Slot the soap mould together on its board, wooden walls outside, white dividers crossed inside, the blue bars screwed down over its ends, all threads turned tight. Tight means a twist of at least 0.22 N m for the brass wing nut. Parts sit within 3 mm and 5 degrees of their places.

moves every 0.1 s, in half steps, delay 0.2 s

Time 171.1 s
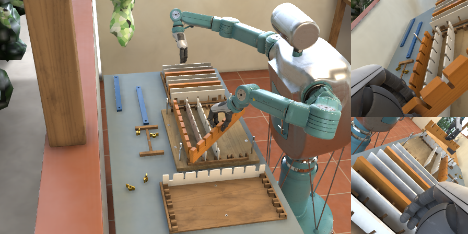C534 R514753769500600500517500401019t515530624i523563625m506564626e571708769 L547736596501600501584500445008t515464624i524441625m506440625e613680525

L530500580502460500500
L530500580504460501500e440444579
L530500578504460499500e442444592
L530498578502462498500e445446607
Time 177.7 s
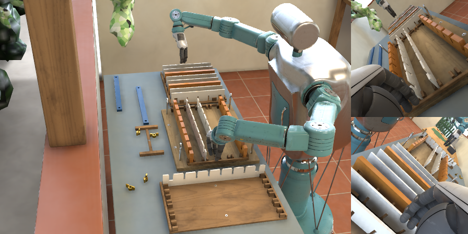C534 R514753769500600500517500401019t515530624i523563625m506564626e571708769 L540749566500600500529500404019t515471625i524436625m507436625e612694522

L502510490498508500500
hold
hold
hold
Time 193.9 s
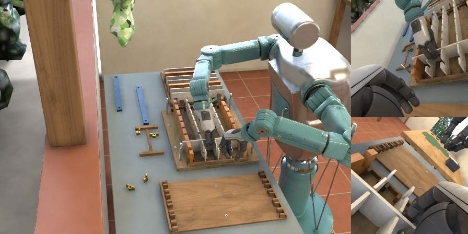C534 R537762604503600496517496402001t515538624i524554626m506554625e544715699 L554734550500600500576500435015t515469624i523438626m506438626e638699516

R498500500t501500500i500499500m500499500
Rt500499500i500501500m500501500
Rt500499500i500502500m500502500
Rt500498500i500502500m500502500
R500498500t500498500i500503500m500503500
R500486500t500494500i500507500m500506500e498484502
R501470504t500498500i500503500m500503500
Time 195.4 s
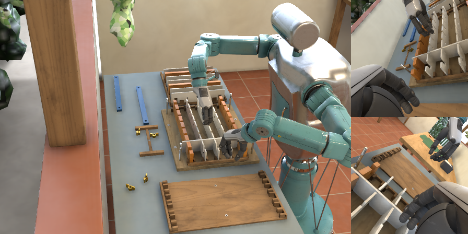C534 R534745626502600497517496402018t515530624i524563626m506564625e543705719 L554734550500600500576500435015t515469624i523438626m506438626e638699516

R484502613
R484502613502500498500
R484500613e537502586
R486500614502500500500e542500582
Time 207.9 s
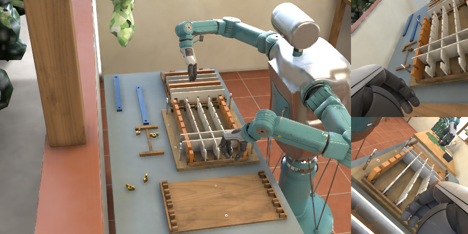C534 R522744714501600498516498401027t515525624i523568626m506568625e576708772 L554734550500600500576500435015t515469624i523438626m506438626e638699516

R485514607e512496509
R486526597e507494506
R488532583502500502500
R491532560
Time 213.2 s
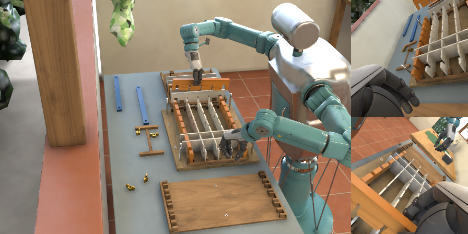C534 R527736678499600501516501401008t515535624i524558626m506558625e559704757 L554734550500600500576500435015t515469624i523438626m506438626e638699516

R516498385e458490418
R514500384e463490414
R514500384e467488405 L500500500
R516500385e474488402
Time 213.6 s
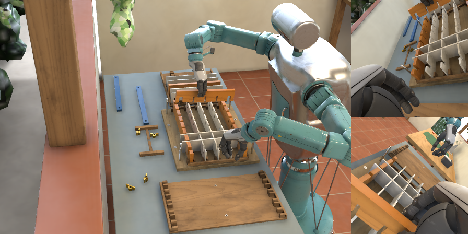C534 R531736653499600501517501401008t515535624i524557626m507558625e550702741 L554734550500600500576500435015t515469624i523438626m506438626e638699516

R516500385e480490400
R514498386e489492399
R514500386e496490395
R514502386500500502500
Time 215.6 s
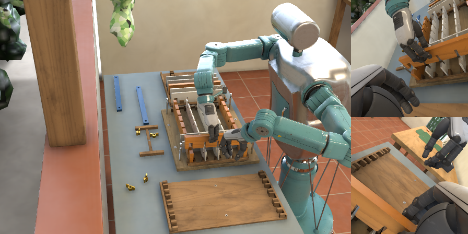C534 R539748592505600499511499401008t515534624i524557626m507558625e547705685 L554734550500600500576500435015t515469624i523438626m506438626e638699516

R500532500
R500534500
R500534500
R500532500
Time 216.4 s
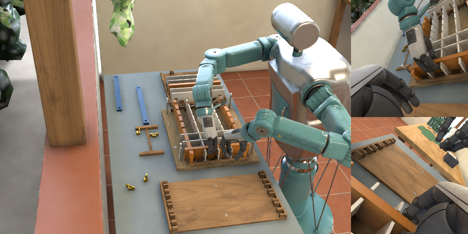C534 R539761592505600499511499401008t515534624i524557626m507558625e547712685 L554734550500600500576500435015t515469624i523438626m506438626e638699516

hold
Rt502512496i498492497m499494498
R500500500t500499500i500499500m500499500
Ri500501500m500501500
Rt500499500i500502500m500502500
Rt500499500i500502500m500502500
R500498500t500498500i500503500m500503500
R500486500t500493500i500508500m500506500
R500470502t500498500i500504500m500502500
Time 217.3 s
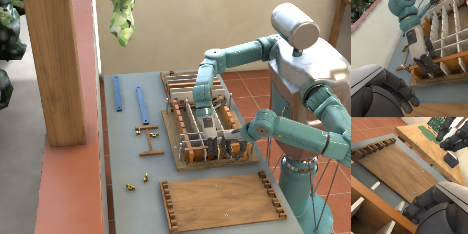C534 R539761592505600499511499401014t515532624i524560626m507561625e547712685 L554734550500600500576500435015t515469624i523438626m506438626e638699516

R499452512m499501500
R497440526e490462527
R494440548
R491450570t500501500
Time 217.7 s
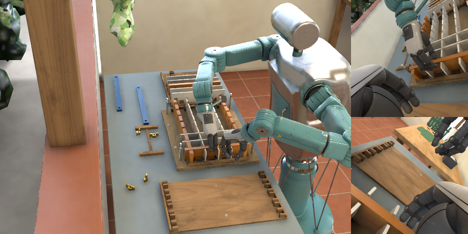C534 R539755593505600499511499401021t515528624i524565626m507564625e547710686 L554734550500600500576500435015t515469624i523438626m506438626e638699516

R487468589500498502500
R485484601
R485496607e495500601
R487500610e503500603
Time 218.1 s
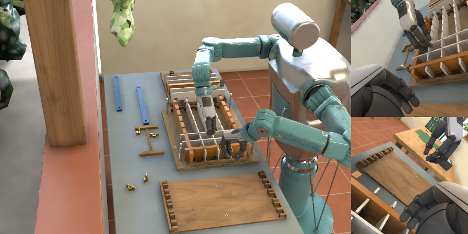C534 R536745609504600499512498401019t515530624i524564626m506564625e543704706 L554734550500600500576500435015t515469624i523438626m506438626e638699516

R487502610502498500500e510504598
R485502609e517508596
R485502609e522508590
R485502609e528508590
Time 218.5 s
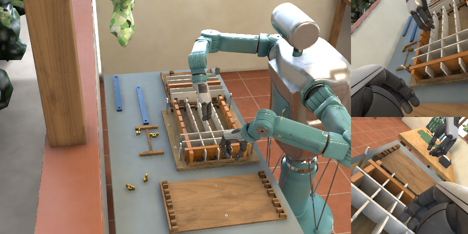C534 R534744632503600499513499401019t515530624i524564626m506564625e545705727 L554734550500600500576500435015t515469624i523438626m506438626e638699516

R485500609502498500500e533508585
R485500609e538506582
R485500609e541506576
R485502609502498500500e544504571
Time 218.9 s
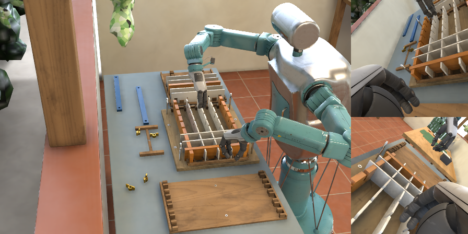C534 R531744652503600499513499401019t515530624i524564626m506564625e550706742 L554734550500600500576500435015t515469624i523438626m506438626e638699516

R485502609e547502565
R485500609e549502559
R485500609500498500500e548502553
R485500607e545500546
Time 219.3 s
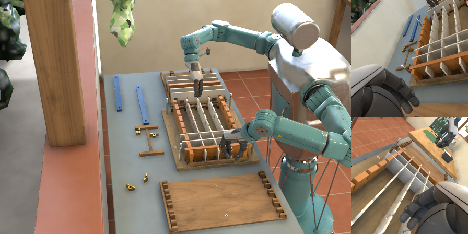C534 R528744675502600500514499401019t515530624i524564626m506564625e559707757 L554734550500600500576500435015t515469624i523438626m506438626e638699516

R485500607e543498540
R485500609502498500500
R485502609
R485502607
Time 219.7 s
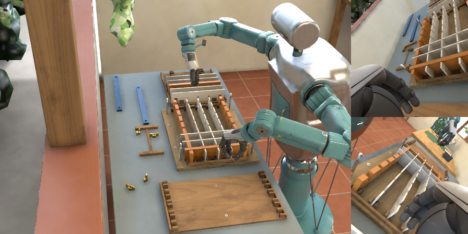C534 R524744701502600499515499401019t515530624i524564626m506564625e572707770 L554734550500600500576500435015t515469624i523438626m506438626e638699516

R486508605502500500500
R487518601
R487528589
R490532576502498500500
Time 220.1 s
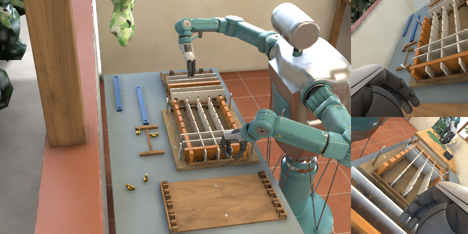C534 R521745721501600499516499401019t515530624i524564626m506564625e577708773 L554734550500600500576500435015t515469624i523438626m506438626e638699516

R493530554
R495522534
R499512516
hold
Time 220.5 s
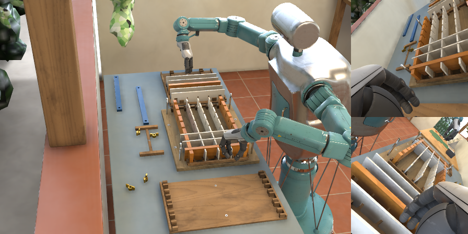C534 R519752738501600499517499401019t515530624i524564626m506564625e579709775 L554734550500600500576500435015t515469624i523438626m506438626e638699516

hold
hold
hold
hold
R498500498500500502500
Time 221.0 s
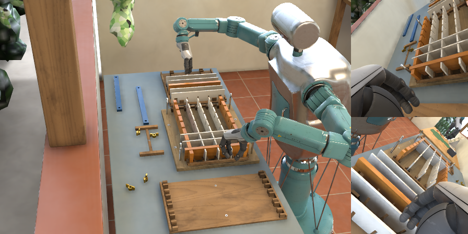C534 R519753740501600500517500401019t515530624i524564626m506564625e580709775 L554734550500600500576500435015t515469624i523438626m506438626e638699516

hold
hold
hold
R500510500
R500522500
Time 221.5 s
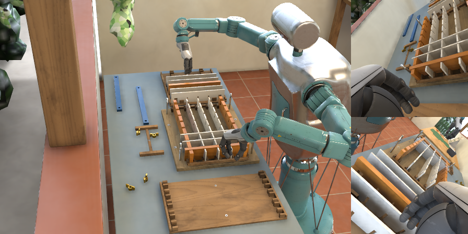C534 R519753739500600500517500401019t515530624i524564626m506564625e580709775 L554734550500600500576500435015t515469624i523438626m506438626e638699516

R500536502
R500544502t500502500i500495499m500497500e500504500
R500542500t500504500i500493499m500495500
R500530500m500495500
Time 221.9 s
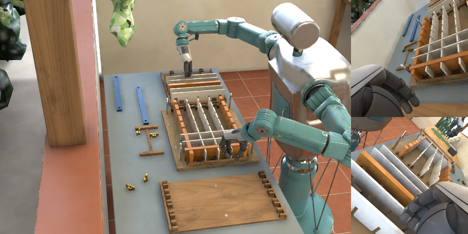C534 R519758740500600500517500401019t515530624i524564626m506564625e580710775 L554734550500600500576500435015t515469624i523438626m506438626e638699516

R502518500t500504500i500495500m500495500
Rt500504500i500496500m500495500
Rt500504500i500496500m500495500
Rt500504500i499495500m500494500
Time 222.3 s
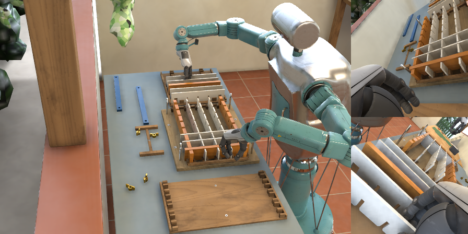C534 R519764740500600500517500401006t515535624i524556625m506557626e580711775 L554734550500600500576500435015t515469624i523438626m506438626e638699516

Rt500502500i499498500
Rt501506498i499497499m500497498
Rt502514495i498495497m499495496
Rt502520492i498492496m499492495
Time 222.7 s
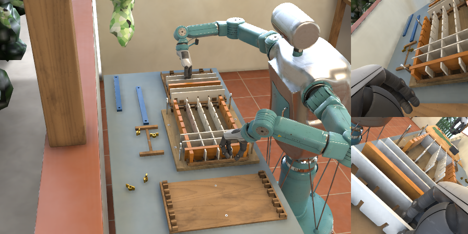C534 R519763740500600500517500401002t515536625i524553626m506553626e580711775 L554734550500600500576500435015t515469624i523438626m506438626e638699516

Rt502518493
R498494500t502518493i498491496m500491495
R498486500
R500468500
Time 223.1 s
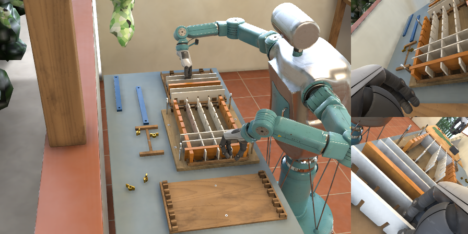C534 R519764740500600500517500401000t515538624i524553625m506553625e580711775 L554734550500600500576500435015t515469624i523438626m506438626e638699516

R500442500i498491497
R501422494
R502412480
R504416460
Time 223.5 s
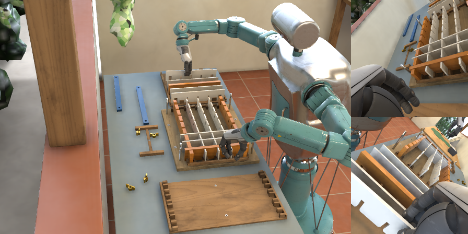C534 R519755740500600500517500401000t515538624i523553625m507553625e580710775 L554734550500600500576500435015t515469624i523438626m506438626e638699516

R507428438
R511450419e484482490
R513470402
R514486397
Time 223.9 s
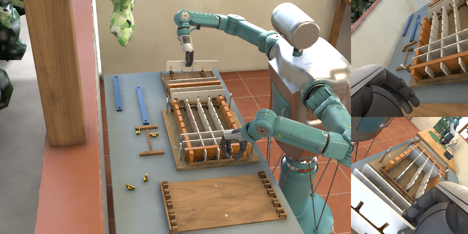C534 R520737727500600500517500401000t515538624i523553625m507553625e577705773 L554734550500600500576500435015t515469624i523438626m506438626e638699516

R515494393
R513500390
R513500390
R513500390
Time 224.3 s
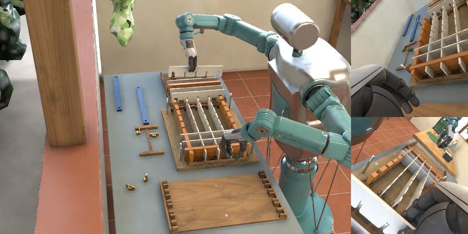C534 R523736705500600501517501401000t515538624i523553625m507553625e570705768 L554734550500600500576500435015t515469624i523438626m506438626e638700516

R513500390e456494456
R513500390498500502500e457490452
R515500391
R515500393
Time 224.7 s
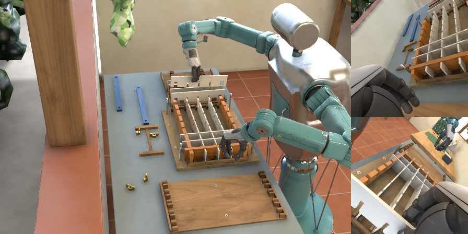C534 R526736684500600501517500401000t515538624i523553625m507553625e563705762 L554734550500600500576500435015t515469624i523438626m506438626e638699516

R513500390
R513498390e457490423
R515498391500500502500e462486420
R515502393e466488417
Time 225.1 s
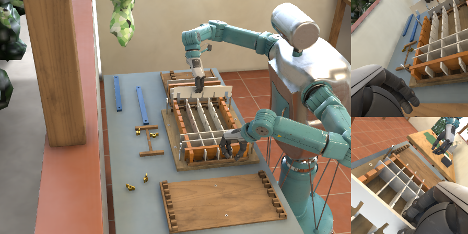C534 R529736661500600500517500401000t515538624i523553625m507553625e553703748 L554734550500600500576500435015t515469624i523438626m506438626e638699516

R512508394e471492416
R511516402e478500422
R510530416e484508431
R507536440
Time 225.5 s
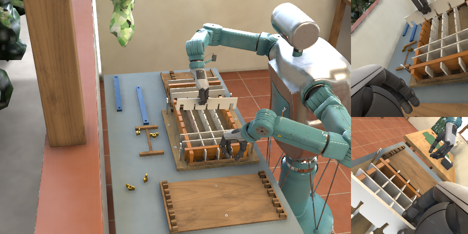C534 R532737636499600501517501401000t515538624i523553625m507553625e545701726 L554734550500600500576500435015t515469624i523438626m506438626e638699516

R503534466
R501522484
R501510496
hold
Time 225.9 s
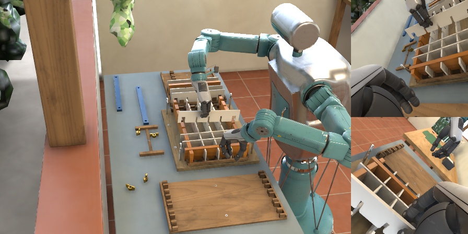C534 R533744627499600500517500401000t515538624i523553625m507553625e543704719 L554734550500600500576500435015t515469624i523438626m506438626e638699516

hold
hold
R500504500499500496500
R500508500498498491500
R498516500498498489500
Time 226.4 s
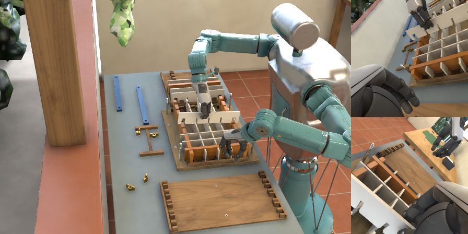C534 R533744627499600500517500401000t515538624i523553625m507553625e543704719 L554734550500600500576500435015t515469624i523438626m506438626e638699516

R500522500500500492500
R500530500499500496500
R500536500
R500536502
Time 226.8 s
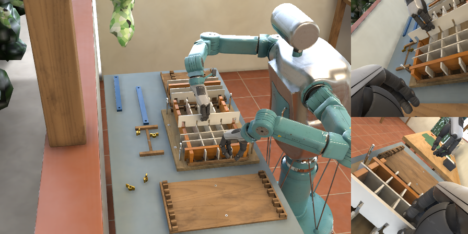C534 R533747627505600499517498402000t515538624i523553625m507553625e543707718 L554734550500600500576500435015t515469624i523438626m506438626e638699516

R500532500
R500530500
R500532500
R500530500e502508500
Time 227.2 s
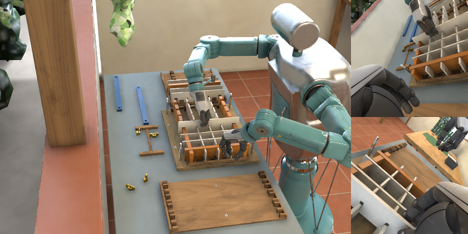C534 R533755627506600498518497402000t515538624i523553625m507553625e544712719 L554734550500600500576500435015t515469624i523438626m506438626e638699516

R500526500
R500514500
hold
hold
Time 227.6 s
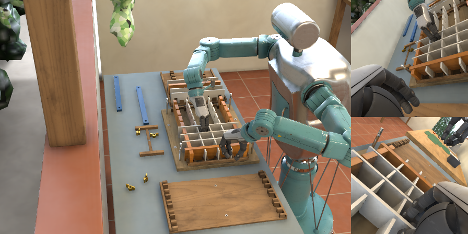C534 R533761627506600498518497402000t515538624i523553625m507553625e544714719 L554734550500600500576500435015t515469624i523438626m506438626e638699516

Rt500509497i499496498m499496498
R500500500t501500500i500499500m500499500
Rt500499500i500501500m500501500
R500500500t500499500i500502500m500502500
Rt500498500i500502500
R500498500t500498500i500503500m500503500
R500486500t500494500i500507500m500507500
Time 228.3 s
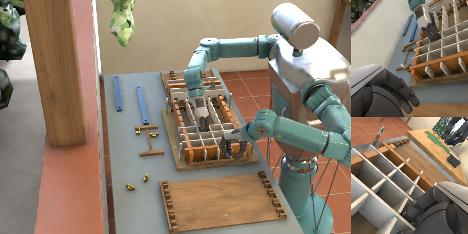C534 R533761627505600498518498402003t515536624i523555626m507555625e544714719 L554734550500600500576500435015t515469624i523438626m506438626e638699516

R500470502t500498500i500503500m500504500
R499452512t500495500i500506500m499506500
R497440526t500498500
R494440550
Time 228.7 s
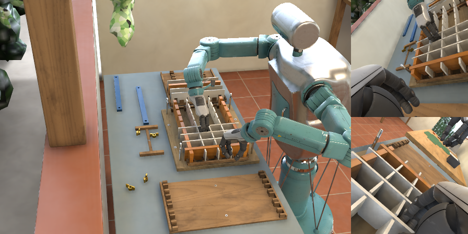C534 R533758627505600498518497402013t515532624i523560626m507560625e544713719 L554734550500600500576500435015t515469624i523438626m506438626e638699516

R491450572502500500500
R489468590e519482576
R489484602e525490583
R487494608500500500500e533500587
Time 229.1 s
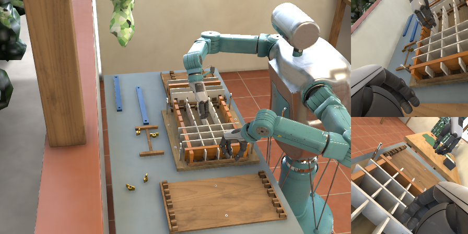C534 R532746637505600499517498402019t515530624i523564625m506564625e545708727 L554734550500600500576500435015t515469624i523438626m506438626e638699516

R487498610502500502500e538504582
R487500610e543504579
R487502610e544504571
R485502609502500500500e547502567
